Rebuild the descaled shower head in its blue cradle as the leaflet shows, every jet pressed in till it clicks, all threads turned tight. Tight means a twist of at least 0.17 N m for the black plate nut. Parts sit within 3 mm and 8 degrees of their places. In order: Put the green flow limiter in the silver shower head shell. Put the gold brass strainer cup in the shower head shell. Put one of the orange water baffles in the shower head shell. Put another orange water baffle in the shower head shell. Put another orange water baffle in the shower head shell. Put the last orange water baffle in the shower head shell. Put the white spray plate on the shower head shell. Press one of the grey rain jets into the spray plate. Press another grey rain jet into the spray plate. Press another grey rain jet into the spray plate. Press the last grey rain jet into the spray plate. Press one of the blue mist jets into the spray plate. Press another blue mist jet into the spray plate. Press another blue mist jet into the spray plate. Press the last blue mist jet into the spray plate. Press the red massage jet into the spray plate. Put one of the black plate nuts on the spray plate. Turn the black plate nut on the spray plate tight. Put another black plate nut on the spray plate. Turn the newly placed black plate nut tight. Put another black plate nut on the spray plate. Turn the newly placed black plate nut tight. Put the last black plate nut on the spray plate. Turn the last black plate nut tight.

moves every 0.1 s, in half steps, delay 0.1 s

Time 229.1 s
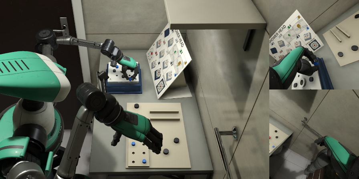C543 R500670375500600501600500502096t515488623i521606624m504606625r487607622l472604602e444689333 L494760551502600500402502482009t515465624i523442625m507442625r490458556l478458551e386718568

L496496601501480498500e483506496
L495498595502480501500e488504498
L496502585502482501500
L496508573502486501500
L496514554501490498500
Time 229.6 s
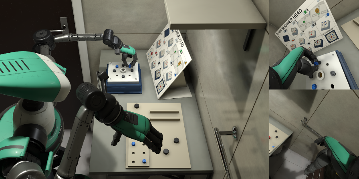C543 R500670375500600501600500502096t515488623i521606624m504606625r487607622l472604602e444689333 L493760575502600500406502467009t515465624i523442625m507442625r490458556l478458551e384719567

L497518537501492498500
L499520520
L500516506
L500510500
hold
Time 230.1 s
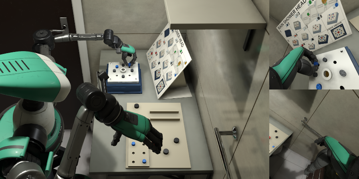C543 R500670375500600501600500501096t515488623i521606624m504606625r487607622l472604602e444689333 L492764581502600501407502463009t515465624i523442625m507442625r490458556l478458551e384718567

hold
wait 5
L500502500t502484495i499509497m499508497r500499500
L500504500t502483494
L500506500
L500508500
